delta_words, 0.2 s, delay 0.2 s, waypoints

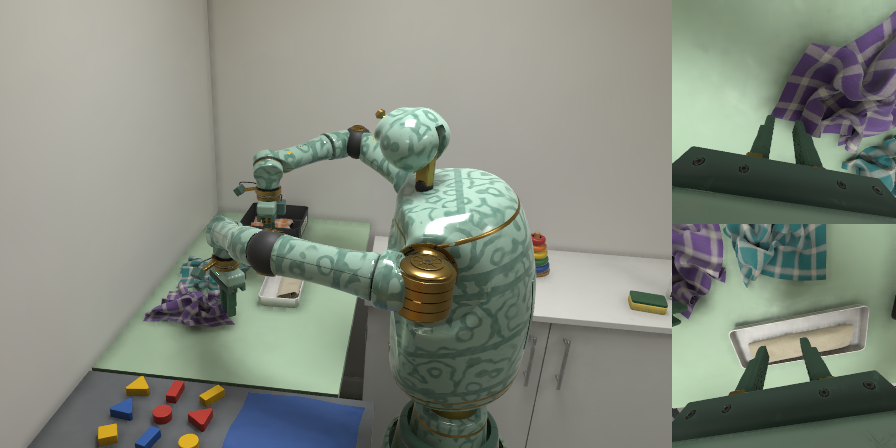R -162 714 1508, 1 100 1, 5 -1 100, 44. L -247 818 1306, 0 100 1, -56 -1 83, 26. Base. Camera 857, 1 40 91, 100 -3 0

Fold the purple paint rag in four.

R away 1 cw 1 L left 1 down 20 away 1 tipnear 1 ccw 1 open 7 B500500500
